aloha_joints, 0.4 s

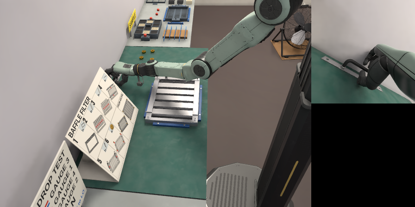R joints 24 30 42 94 -24 -100, 823 -200 31, 62 1 -79, 79 0 62, 11, tips 22 35 129, 23 78 131, 8 52 89, -13 49 80. Torso joints 711. Base. Camera 197 909 976, 24 -70 -67, -96 -27 -6
[0.416, 0.531, 0.730, 1.633, -0.414, -1.748, 0.10, 0.022, 0.035, 0.129, 0.023, 0.078, 0.131, 0.008, 0.052, 0.089, -0.013, 0.049, 0.080, 0.711, 0.000, 0.000, 0.000]

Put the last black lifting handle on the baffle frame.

[0.414, 0.539, 0.713, 1.650, -0.413, -1.768, 0.05, 0.022, 0.039, 0.129, 0.024, 0.073, 0.131, 0.008, 0.052, 0.090, -0.013, 0.049, 0.079, 0.711, 0.000, 0.000, 0.000]
